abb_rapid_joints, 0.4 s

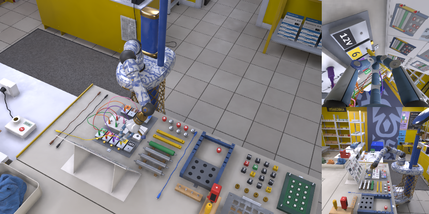R joints -24 60 30 72 -74 69 122, 622 274 928, 49 -40 -77, 56 -53 64, 0, tips 0 -4 147, 6 5 148, -6 4 148. Torso joints 573. Base. Camera 1516 964 2382, -62 -31 -72, -49 87 4
MoveAbsJ [-23.7,59.7,30.1,72.1,-73.8,69.3,121.6], vmax, fine, tool0;
g_MoveTo 0.0;
Set_thumb [0.0,-4.1,147.1];
Set_index [6.1,5.0,147.8];
Set_middle [-6.2,4.5,148.0];
Set_torso [573.2];
Set_base [0.0,0.0,0.0];

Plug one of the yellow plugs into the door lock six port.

MoveAbsJ [-23.8,59.8,29.9,72.3,-74.0,68.9,122.2], vmax, fine, tool0;
g_MoveTo 5.4;
Set_thumb [0.0,8.2,140.4];
Set_index [-10.4,-5.3,136.7];
Set_middle [10.5,-6.4,137.0];
Set_base [-0.1,-0.2,0.0];
